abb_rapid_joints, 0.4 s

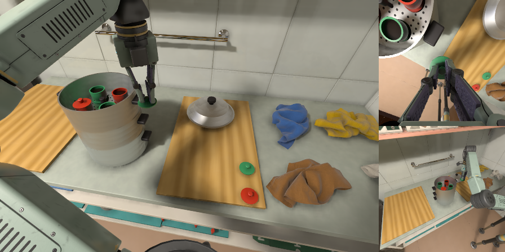R joints -63 112 63 99 62 110 -62, 652 58 289, 0 -1 -100, 26 -96 1, 12. Torso joints 605. Base. Camera 238 -10 559, 72 -9 -69, -12 -99 0
MoveAbsJ [-63.3,112.1,63.3,99.3,61.7,110.1,-61.8], vmax, fine, tool0;
g_MoveTo 12.4;
Set_torso [604.8];
Set_base [0.0,0.0,0.0];

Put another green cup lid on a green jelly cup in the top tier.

MoveAbsJ [-66.2,114.0,65.8,87.2,65.0,113.1,-46.7], vmax, fine, tool0;
g_MoveTo 8.3;
Set_torso [603.8];
